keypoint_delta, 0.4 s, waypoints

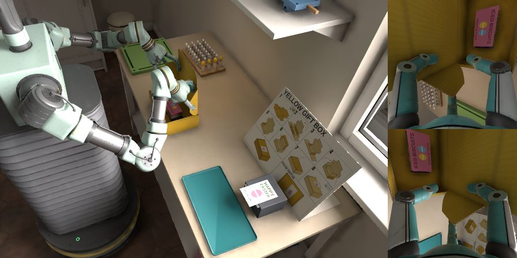R -12 863 948, 36 81 47, 93 -34 -11, 67, tips 0 -40 147, 35 21 147, -38 22 147. L -87 862 1131, 58 81 -6, -56 34 -75, 66, tips 0 40 147, 34 -20 146, -38 -22 147. Base. Camera 1036, 1 74 67, 100 -2 0

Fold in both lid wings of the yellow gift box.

R502506477476497494424493571t500500500i500499500m508494499 L485507515480495487499492401t500501500i501500500m508506499 B500500500
